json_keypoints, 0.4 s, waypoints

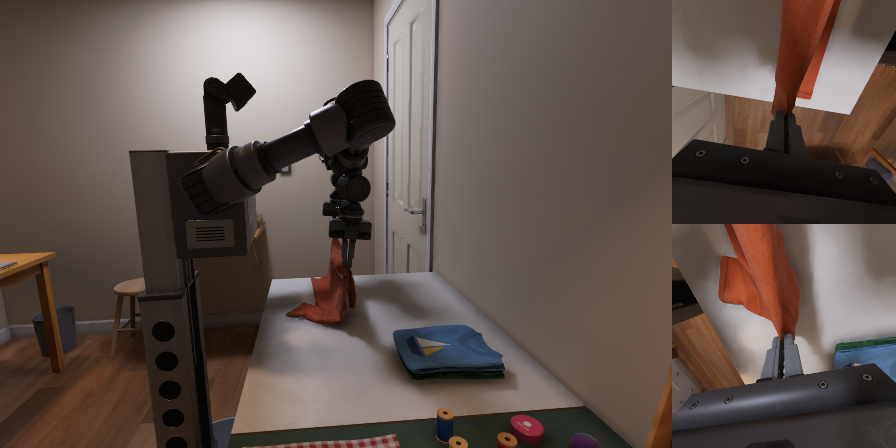R 395 -152 177, -10 0 -99, 99 -6 -10, 4. L 414 219 177, -10 1 -99, -99 6 10, 4. Base. Camera 241 -1125 468, 13 98 -18, 99 -13 -2
{"right": {"points": [407.2, -152.3, 296.0, 382.9, -151.2, 177.9, 406.7, -152.7, 175.4]}, "left": {"points": [426.5, 218.0, 296.1, 402.4, 219.8, 177.9, 425.8, 218.4, 175.5]}, "base": [0.0, 0.0, 0.000]}

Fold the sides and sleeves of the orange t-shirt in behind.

{"right": {"points": [408.4, -148.8, 295.9, 384.5, -147.6, 177.8, 407.5, -149.1, 175.4]}, "left": {"points": [424.5, 222.4, 295.8, 401.5, 224.1, 177.6, 422.4, 222.9, 175.4]}}
